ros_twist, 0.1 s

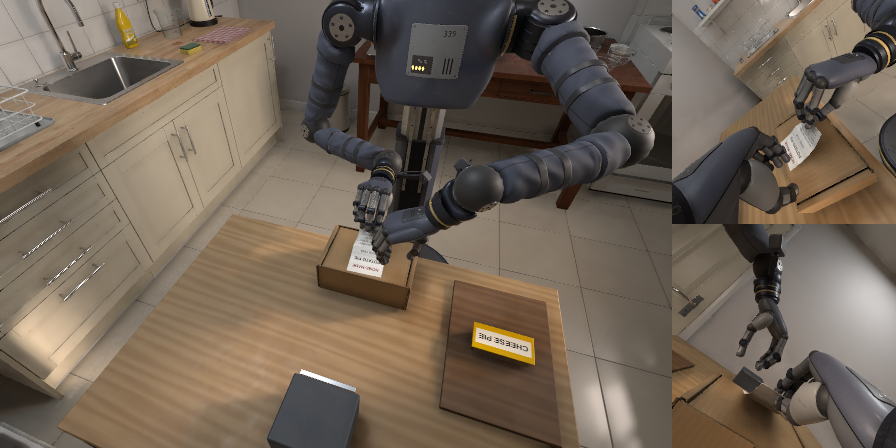R 450 -72 130, 81 -5 -58, 58 -3 82, 0, tips 15 41 123, 22 51 125, 4 52 125, -13 47 120, -27 49 109. L 528 -9 147, 0 0 -100, 3 100 0, 30, tips 15 -24 124, 21 -69 125, 4 -70 125, -12 -70 122, -27 -72 109. Camera 1024 -12 680, -70 -18 -69, -24 97 -1

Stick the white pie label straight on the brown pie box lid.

right_twist: {linear: {x: -0.009, y: 0.006, z: -0.044}, angular: {x: 0.00, y: 0.00, z: 0.00}}
right_gripper: {position: 0.000}
right_thumb: {thumb_x: 0.000, thumb_y: 0.000, thumb_z: 0.000}
right_index: {index_x: 0.000, index_y: 0.000, index_z: 0.000}
right_middle: {middle_x: 0.000, middle_y: 0.000, middle_z: 0.000}
right_ring: {ring_x: 0.000, ring_y: 0.000, ring_z: 0.000}
right_little: {little_x: 0.000, little_y: 0.000, little_z: 0.000}
left_twist: {linear: {x: -0.011, y: -0.148, z: -0.053}, angular: {x: -0.08, y: -0.03, z: -0.12}}
left_gripper: {position: 0.030}
left_thumb: {thumb_x: 0.000, thumb_y: 0.000, thumb_z: 0.000}
left_index: {index_x: 0.000, index_y: 0.000, index_z: 0.000}
left_middle: {middle_x: 0.000, middle_y: 0.000, middle_z: 0.000}
left_ring: {ring_x: 0.000, ring_y: 0.000, ring_z: 0.000}
left_little: {little_x: 0.000, little_y: 0.000, little_z: 0.000}
